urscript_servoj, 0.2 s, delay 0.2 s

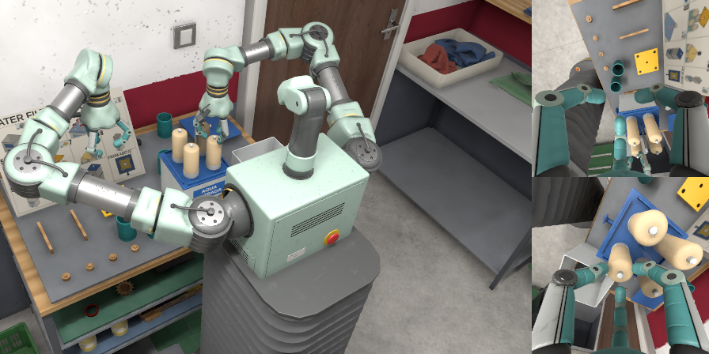R joints 114 20 -102 106 -99 97 -127, 435 -39 1096, 0 0 -100, 100 2 0, 39, tips 0 -28 147, 24 14 147, -24 14 146. L joints 108 52 -83 106 -124 135 21, 451 283 1158, 0 0 -100, 97 26 0, 43, tips 0 30 132, 26 -15 132, -26 -15 132. Torso joints 407. Base. Camera -574 601 2065, 56 -47 -68, -56 -82 11
servoj([1.9826, 0.3426, -1.7726, 1.8584, -1.7323, 1.6916, -2.2233]) # right
rq_move(185) # right
set_thumb([0.000, -0.028, 0.147]) # right
set_index([0.024, 0.014, 0.147]) # right
set_middle([-0.024, 0.014, 0.146]) # right
servoj([1.8781, 0.9088, -1.4553, 1.8414, -2.1639, 2.3584, 0.3700]) # left
rq_move(177) # left
set_thumb([0.000, 0.030, 0.132]) # left
set_index([0.026, -0.015, 0.132]) # left
set_middle([-0.026, -0.015, 0.132]) # left
set_torso([0.407])
set_base([0.000, 0.000, 0.0000])

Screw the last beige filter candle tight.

servoj([2.0030, 0.3365, -1.8042, 1.8595, -1.7012, 1.6574, -2.9337]) # right
rq_move(198) # right
set_thumb([0.000, -0.023, 0.147]) # right
set_index([0.020, 0.011, 0.147]) # right
set_middle([-0.020, 0.012, 0.146]) # right
set_index([0.025, -0.015, 0.132]) # left
set_base([0.000, 0.000, -0.0002])
